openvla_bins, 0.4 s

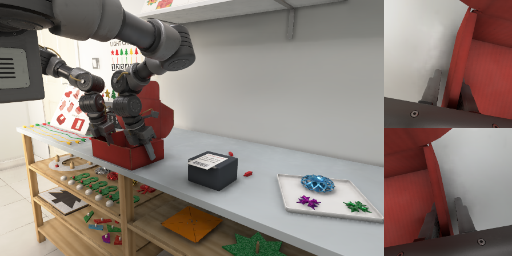R -160 103 945, 28 85 45, 78 7 -62, 24. L -355 80 1099, 18 85 49, 78 18 -60, 24. Base. Camera 1149, 1 -97 -22

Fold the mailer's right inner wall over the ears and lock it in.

129 134 128 127 128 127 55 128 128 128 128 128 128 56 128 128 128
